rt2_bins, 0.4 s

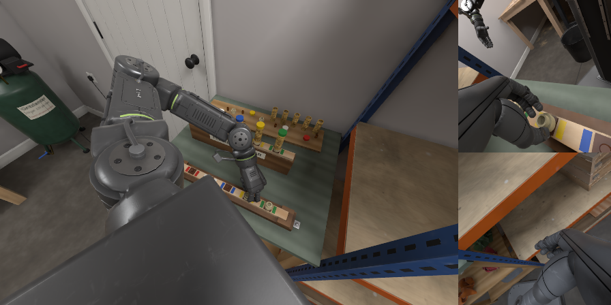R 263 -330 105, -14 87 -48, 76 -21 -62, 81, tips 13 -10 103, 18 89 104, 3 90 105, -11 90 102, -24 88 86. L 287 213 60, 0 0 -100, 17 99 0, 22, tips 12 -21 105, 20 -56 105, 5 -55 104, -8 -35 49, -18 -34 44. Base. Head 53 53. Camera 96 60 593, 36 49 -80, 80 -60 0

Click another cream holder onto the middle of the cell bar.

0 128 128 128 128 128 128 0 128 128 128 128 128 128 128 128 128 128 128 128 128 128 128 139 138 186 128 128 167 169 128 128 128 128 128 128 128 127 129 128 128 129 129 128 130 128 128 128 128 128
